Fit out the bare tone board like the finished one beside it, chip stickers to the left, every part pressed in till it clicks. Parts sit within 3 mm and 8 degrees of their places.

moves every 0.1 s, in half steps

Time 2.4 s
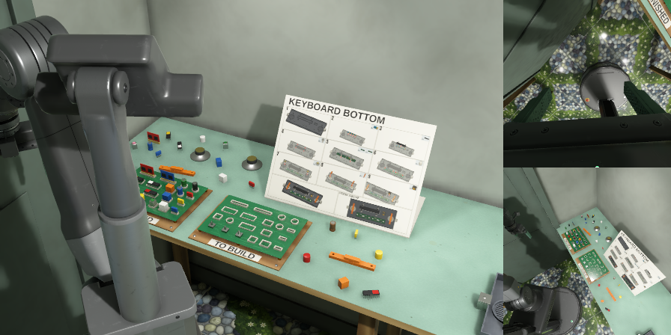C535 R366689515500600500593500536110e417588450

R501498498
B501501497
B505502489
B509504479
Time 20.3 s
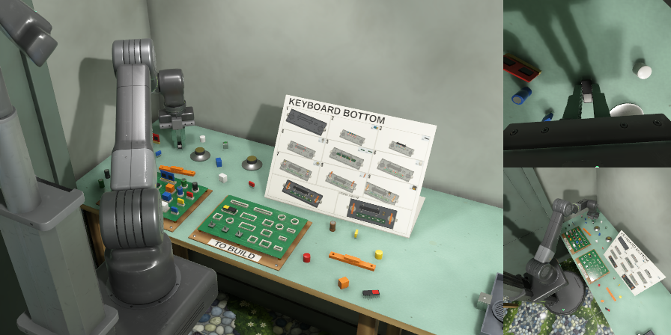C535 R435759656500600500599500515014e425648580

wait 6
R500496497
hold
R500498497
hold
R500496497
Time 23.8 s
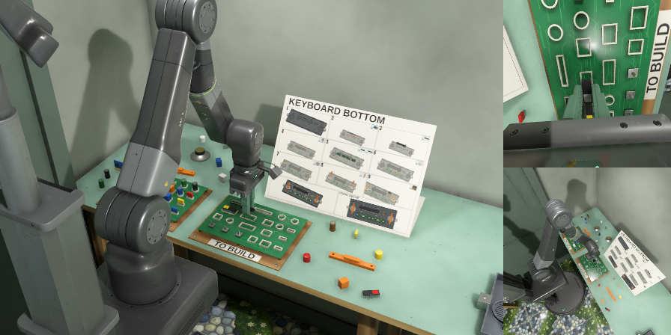C535 R492751559500600500452499412014e463605540

R498514499
hold
hold
hold
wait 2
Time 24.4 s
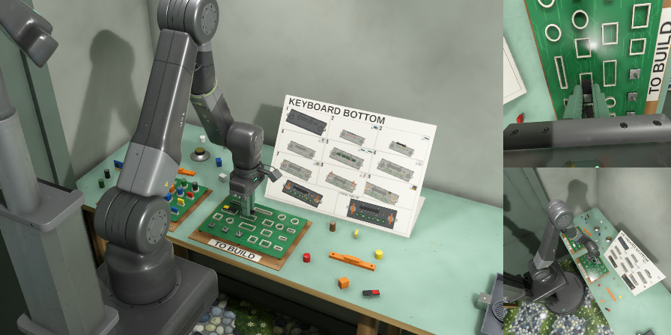C535 R491752559499600500452500412014e464607541

hold
R497500500
hold
R498498499
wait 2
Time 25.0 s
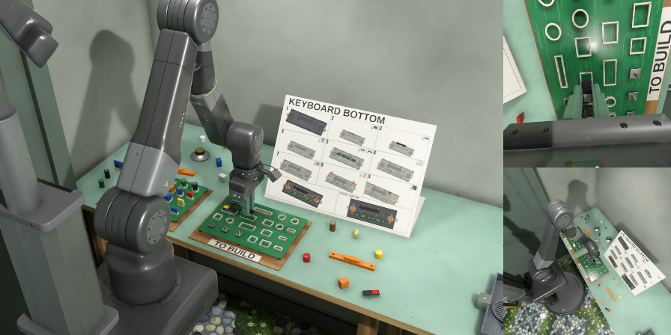C535 R491752560499600500452500412014e464607541

R500504497
R500510497
R501512498
R500512500
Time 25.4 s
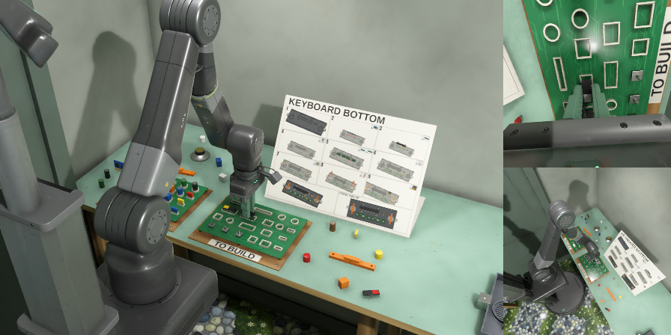C535 R492754560499600500452500412014e465608543

R498512499
R497514497
R497518497
R497522497
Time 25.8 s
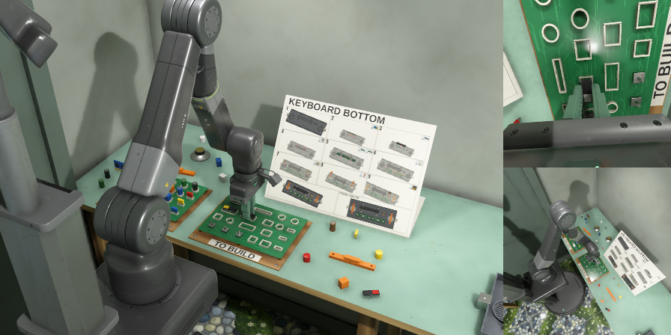C535 R492756559500600500452500412014e466609544

R497524497500500500500
hold
hold
R497512497
